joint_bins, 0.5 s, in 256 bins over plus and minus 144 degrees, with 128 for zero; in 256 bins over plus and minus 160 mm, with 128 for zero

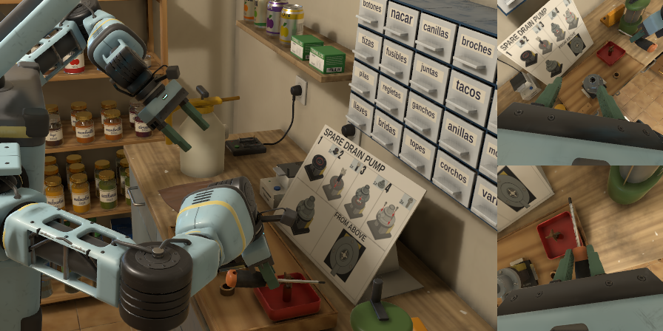R joints 92 55 -90 114 -115 73 72, 491 -259 156, 42 2 -91, -16 -98 -10, 26. L joints 128 39 -102 130 -112 61 -136, 424 63 336, 64 -34 -69, -71 -61 -36, 66. Torso joints 518. Base. Camera 79 -1225 877, 32 85 -42, 94 -33 3

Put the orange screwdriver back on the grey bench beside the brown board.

123 131 121 127 112 120 122 1 128 128 128 128 128 128 128 154 128 128 128 128
